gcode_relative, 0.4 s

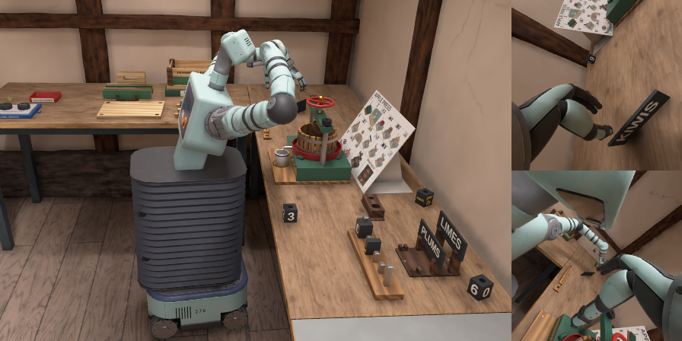R 292 -60 1146, 8 31 -95, 22 92 32, 81, tips 12 -10 103, 17 88 105, 3 90 106. L 579 475 918, 22 15 -96, -61 79 -1, 34, tips 13 -16 105, 18 -62 105, 4 -63 106. Base. Camera -126 -1790 1689, 19 86 -47, 98 -20 3

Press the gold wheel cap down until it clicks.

T1 G91 G1 X-0.1 Y0.3 Z0.1
T2 G91 G1 X1.0 Y2.3 Z-37.2 A0.3 B0.1 C-0.4 S33.7
